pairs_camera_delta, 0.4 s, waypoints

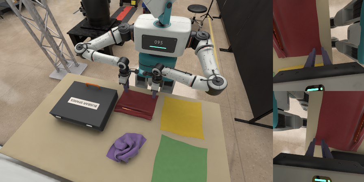R -76 -17 966, 2 61 79, -27 77 -58, 25. L 135 30 924, 2 61 79, 27 -77 58, 25. Base. Camera 780, -2 -61 -79

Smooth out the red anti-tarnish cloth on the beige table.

R: position x=+0 y=+6 z=+11 | L: position x=+0 y=+8 z=+10 | base forward=+0 left=+0 turn_left=+0.0
